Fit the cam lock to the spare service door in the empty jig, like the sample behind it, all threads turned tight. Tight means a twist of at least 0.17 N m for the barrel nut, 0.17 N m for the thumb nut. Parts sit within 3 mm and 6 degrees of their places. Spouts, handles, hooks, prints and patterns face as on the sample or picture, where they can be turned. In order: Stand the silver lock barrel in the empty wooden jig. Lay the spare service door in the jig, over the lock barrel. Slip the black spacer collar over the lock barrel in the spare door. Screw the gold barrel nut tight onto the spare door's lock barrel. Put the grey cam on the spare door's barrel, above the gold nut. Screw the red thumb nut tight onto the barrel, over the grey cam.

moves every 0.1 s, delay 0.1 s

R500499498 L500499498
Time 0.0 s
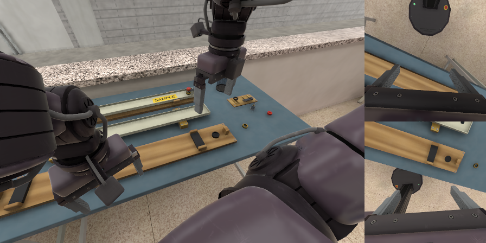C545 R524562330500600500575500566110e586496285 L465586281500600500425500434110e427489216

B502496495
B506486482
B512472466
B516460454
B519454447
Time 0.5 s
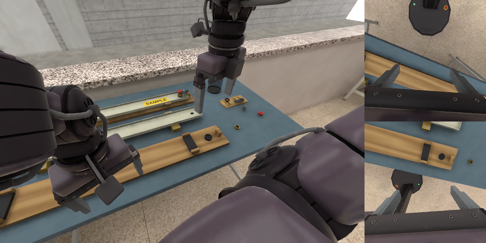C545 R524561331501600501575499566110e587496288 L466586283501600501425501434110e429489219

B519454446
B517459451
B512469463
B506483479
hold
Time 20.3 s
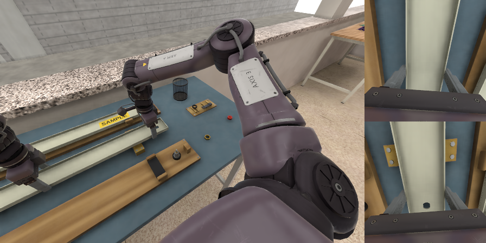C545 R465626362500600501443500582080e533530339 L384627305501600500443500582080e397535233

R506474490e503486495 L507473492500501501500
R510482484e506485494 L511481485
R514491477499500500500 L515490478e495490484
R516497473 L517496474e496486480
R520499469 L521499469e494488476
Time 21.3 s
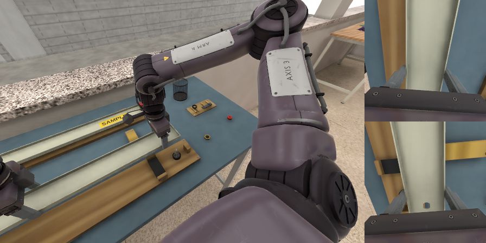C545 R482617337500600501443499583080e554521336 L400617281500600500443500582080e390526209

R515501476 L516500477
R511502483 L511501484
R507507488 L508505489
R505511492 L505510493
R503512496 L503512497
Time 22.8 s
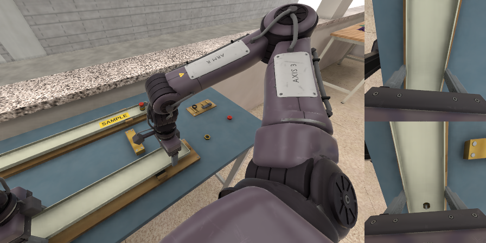C545 R489624327500600500444500583080e556524336 L407624270500600500443500582080e387530204

R501505498 L501504500e501499504
R501506499 L501505499
R501507499 L501506499
R501508498 L501507499
R500507499 L501506499
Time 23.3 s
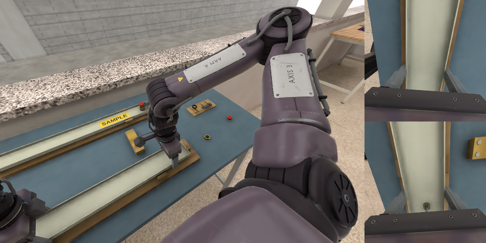C545 R489628326500600500444500583080e555525337 L407628270500600500443500582080e387531205

R500507499 L501506499
R501506498e497507503 L501505499
R501503499 L502504499
hold
hold
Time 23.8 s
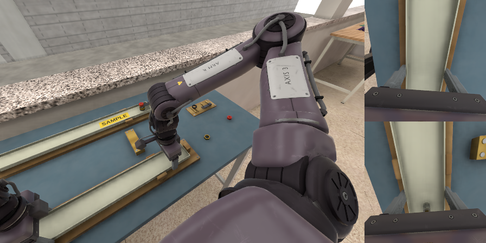C545 R489630327499600500444499583080e554527338 L407630271499600500443500582080e387532206

R500500499500500499512 L501502500501501499512
R500499499 L501500500
hold
L501499499
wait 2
L501499499500500500500
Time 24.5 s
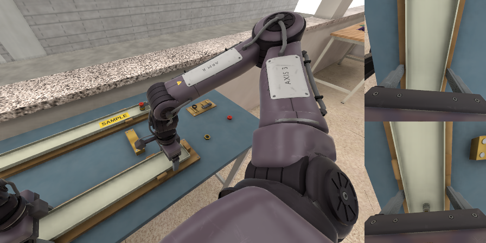C545 R489630327500600500444500583092e554527338 L407630271500600500444500583092e387532205

hold
L501500499
hold
hold
hold
R501490499 L500490499
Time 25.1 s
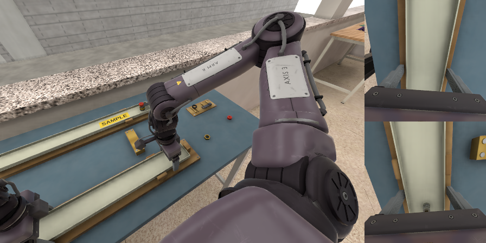C545 R489630327500600500444500583092e554527338 L407630271500600500444500583092e387532206

R501479500 L501480499
R502471503 L501473499
R505469508500500500460 L501470499
R508476520500500500460 L501469500e507482496
R512487531500500500460e513496494 L501470500e510476497
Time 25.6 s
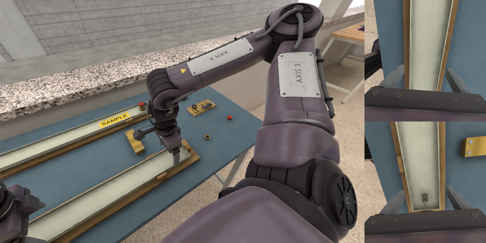C545 R490618330500600500444500583092e561523335 L408618271500600500444500583092e389525202

R515494540500500500460e510492493 L501474500e509480498
R517496546500500500466e508494495 L501480500
R517497547 L500489499
R518497547
R518497548
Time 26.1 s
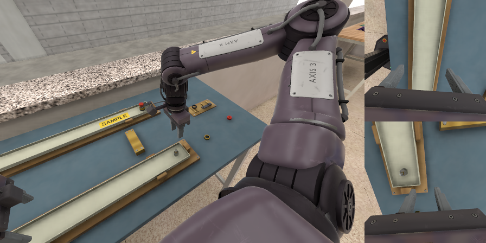C545 R498615354500600499444501583040e566522332 L407608271500600500444500583092e391520201

R518497548
R517498547
R517498547
R518498547
R518499547
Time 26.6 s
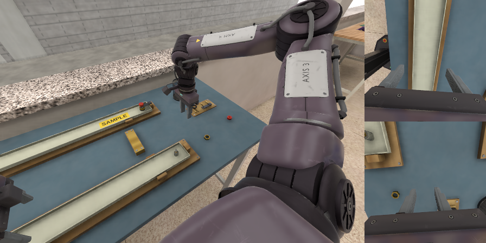C545 R508614381500600499444501583040e561522334 L407608271500600500444500583092e391520200

R517499547
R516500545
R514504538
R511509530
R509516522
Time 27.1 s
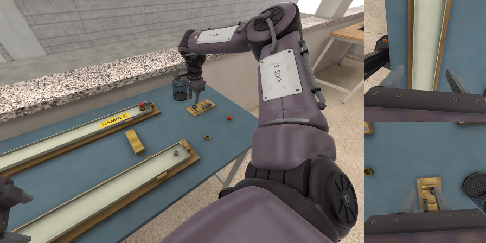C545 R516615403500600499444501583040e551524337 L408608271500600500444500583092e391520200

R506522515
R504522509
R502517504
R501509501
hold
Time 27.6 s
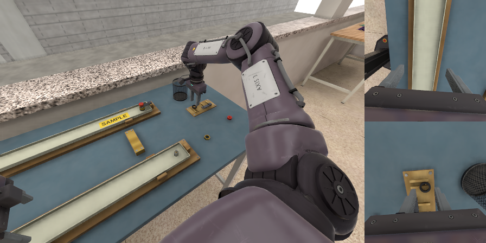C545 R519627412500600499444501583040e544533341 L408608271500600500444500583092e391520200

hold
hold
hold
hold
R500498497
hold
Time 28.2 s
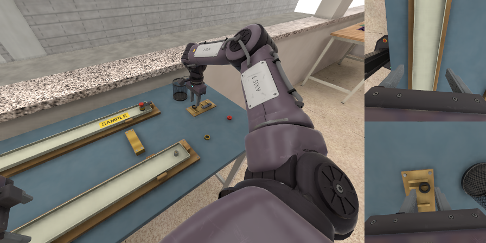C545 R519627412500600500444500583040e544533341 L408608271500600500444500583092e391520200

hold
hold
R500503498
R501507497
R501509497
R500509498
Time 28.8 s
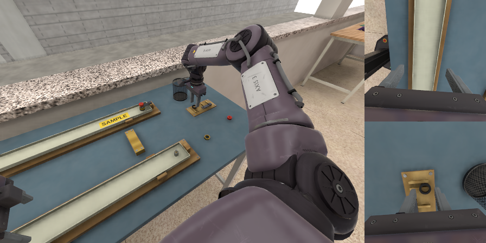C545 R519629411500600500444500583040e545534341 L408608271500600500444500583092e391520200

R500508498
R500506497500500500461
R501503498
hold
hold
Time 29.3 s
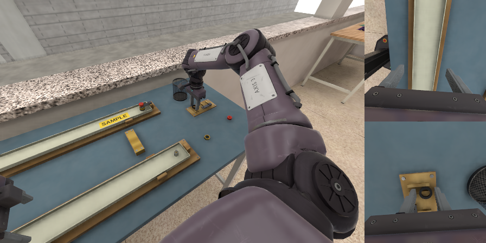C545 R519633411500600499444500583040e544536342 L408608271500600500444500583092e391520200

hold
hold
hold
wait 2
R500489498
R500479498
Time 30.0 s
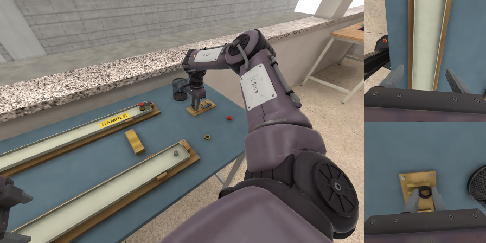C545 R520632411500600499444500583027e545535341 L408608271500600500444500583092e391520200

R500469497
R499464494
R495469484
R492479472
R490489462
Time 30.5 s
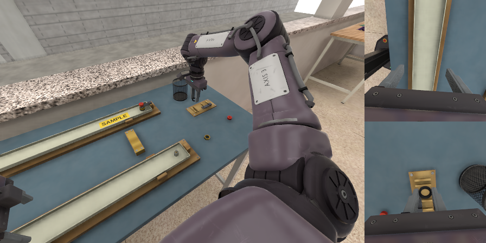C545 R518617405500600500444500583027e550525338 L408608271500600500444500583092e391520200

R489495456
R488497453
R486496451
R486497449
R485497449
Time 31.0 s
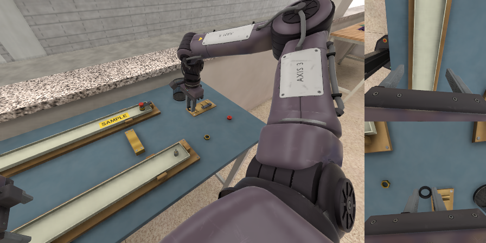C545 R511615383500600500444500583027e562521333 L407608271500600500444500583092e391520200

R486498449
R486498450
R486499450
R486499450
R487499451
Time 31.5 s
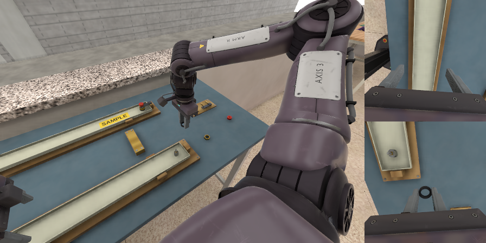C545 R503614353500600500444500583027e569520330 L407608271500600500444500583092e391520201

R487499453
R488501459
R491502466
R493504474
R495506481
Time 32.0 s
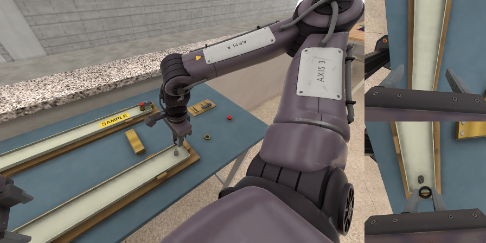C545 R497615333500600500444500583027e566518331 L407608271500600500444500583092e391520201

R498504490
hold
hold
hold
hold
R501500499
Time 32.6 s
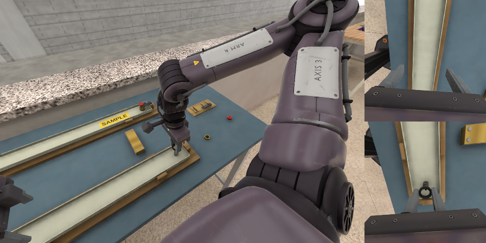C545 R496617331500600500444500583027e565518331 L407608271500600500444500583092e391520201

R501500500
Re499503502
hold
hold
hold
R501505499
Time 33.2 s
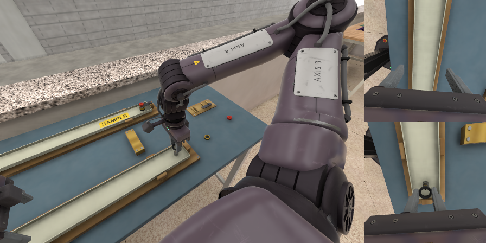C545 R496617331500600500444500583027e566519331 L407608271500600500444500583092e391520201

R501511499
R500513499
R500512499
R500511499
R501509498
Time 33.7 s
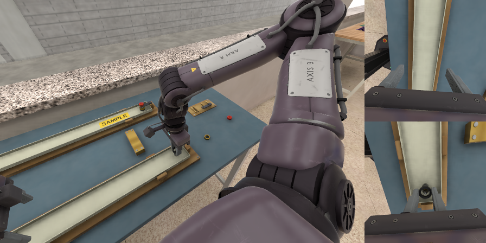C545 R496623331500600500444500583027e564520333 L407608271500600500444500583092e391520201

R501507499
R500507499
R500507499
R501507499
R501507499
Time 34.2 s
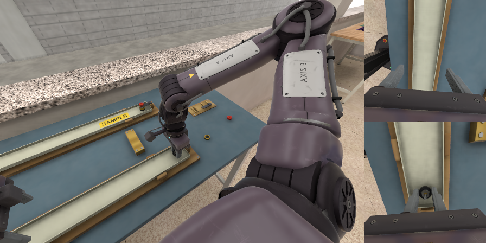C545 R496628331500600500444500583027e562522334 L407608271500600500444500583092e391520201

R500507499
R500504499
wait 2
R501500499500500500513
R501499499
hold
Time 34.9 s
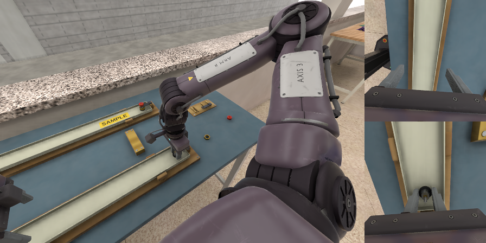C545 R496629331500600500444500583027e561523335 L407608271500600500444500583092e391520201

hold
hold
hold
hold
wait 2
R500491498
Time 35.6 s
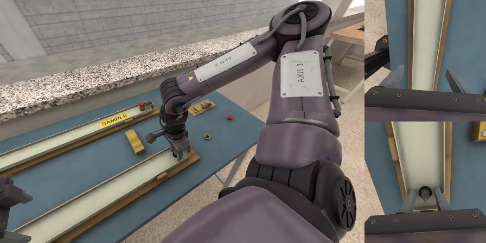C545 R496629331500600500444500583040e561523335 L407608271500600500444500583092e391520201

R500483499
R502475500500496500500
R506471503500489500497
R514476509500474500500e520498491
R523484516500461500500e523501490
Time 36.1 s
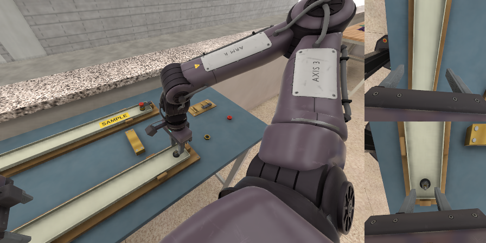C545 R499617334500600500428500570040e569520331 L408608271500600500444500583092e392520201

R528492520500454500500e519490484
R531495523501450500500e514479478
R533496524501449500500e514485481
R533496524501450500500
R533499524501450500500
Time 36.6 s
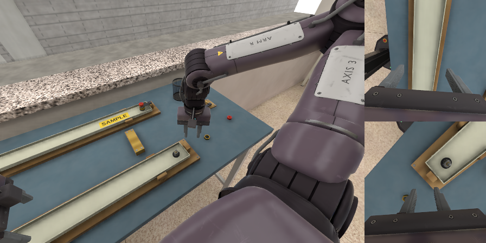C545 R516614347499600500401499486037e580515321 L407608271500600500444500583092e391520201

R533502524501448499500
R529506520500447499500
R522512515500446500500
R516518511501447500500
R511523507501449500500
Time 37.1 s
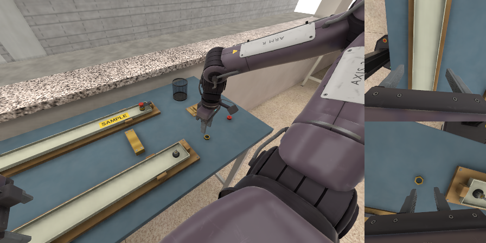C545 R529620357500600500458500409037e582513317 L407608271500600500444500583092e391520201

R507522504501458500500e486497508
R505518502500471500500e488499507
R502510500500484500500e493502506
R501503499
hold
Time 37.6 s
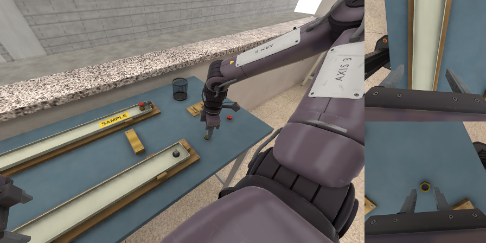C545 R531628359500600500504500400037e578513320 L407607271500600500444500583092e391519201

hold
R500499498
hold
R500499498
R500499497
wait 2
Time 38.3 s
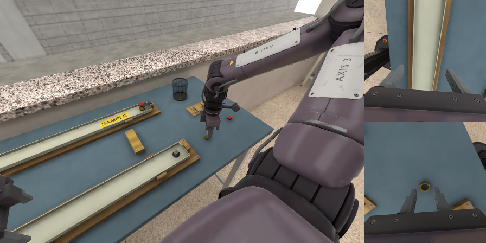C545 R531628359500600500504500400037e578513320 L407607271500600500444500583092e391520201

R500500499
R500504499
R500509499
R500512499500499500500
R500512500
R501511499
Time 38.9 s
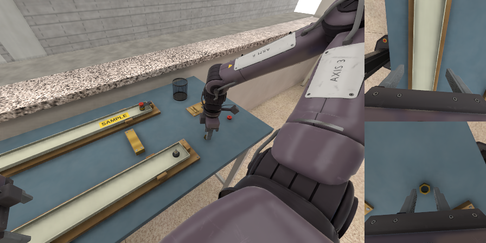C545 R531633359500600499505499400037e577515323 L407607271500600500444500583092e391520201

R501509498501500500463
R500504499
R499501498
hold
R499499498
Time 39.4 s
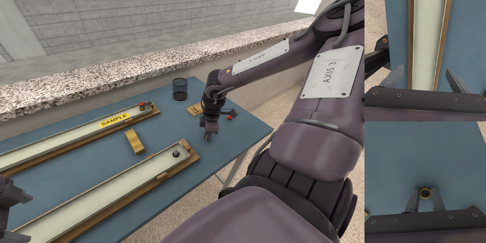C545 R531636359500600500505500400024e577517324 L407607271500600500444500583092e391520201

hold
hold
hold
R500491499
R500480499
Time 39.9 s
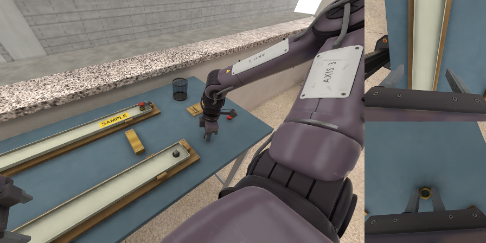C545 R531635359500600500505500400024e577516323 L407607271500600500444500583092e391520201

R501469498500499500500
R500462497500498500500
R494463493500493500500
R488470488500487500500
R480481483500479499500
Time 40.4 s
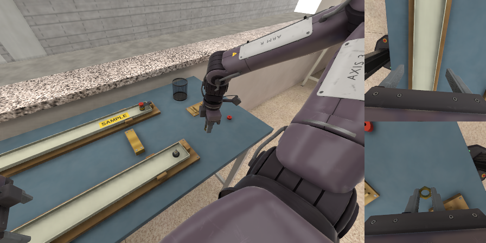C545 R528617357500600500516500401024e578507315 L407607271500600500444500583092e391520201

R472490478500473499500e487494504
R466495473499468500500e487499509
R463496470499464501500e486502512
R463497469500463500500e483503514
R464498469500466500500e480505516
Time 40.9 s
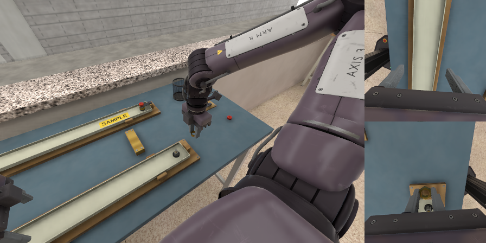C545 R510614343501600500570500429024e571506318 L407607271500600500444500583092e391520201

R467500472500471501500e478504515
R472502477500477501500e480506515
R479504483500484501500e484509515
R486505488499491500500e488510513
R494503494499496500500e493507508
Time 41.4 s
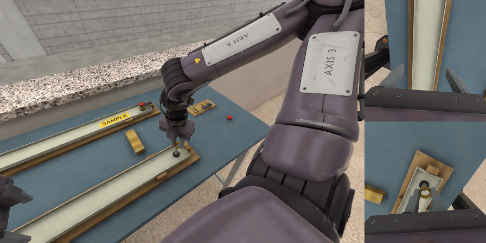C545 R497616332500600500592500461024e563510326 L407608271500600500444500583092e392520201

hold
hold
hold
hold
hold
hold
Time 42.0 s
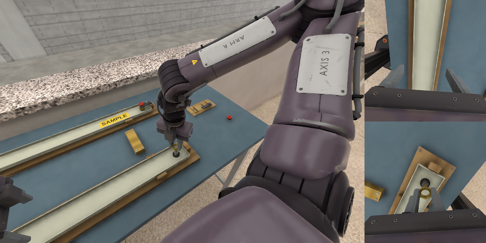C545 R496616331500600499592500462024e562510327 L407607271500600500444500583092e391519201

R501499500
hold
hold
hold
R501503499501492500500
R501507499501483500500
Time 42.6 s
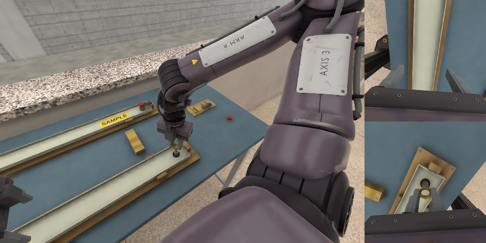C545 R496616332500600500593500463024e562510326 L407607271500600500444500583092e391519201

R500509498500473500500
R500509499500468500500
R500508499500475501500
R501507499500486500500
R502506498500494500500
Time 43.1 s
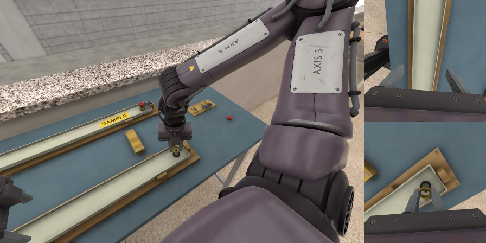C545 R496622331500600500600500509024e559509327 L407607271500600500444500583092e391519201

R501505499
R500505499
R500505499
R500505499
R501504499
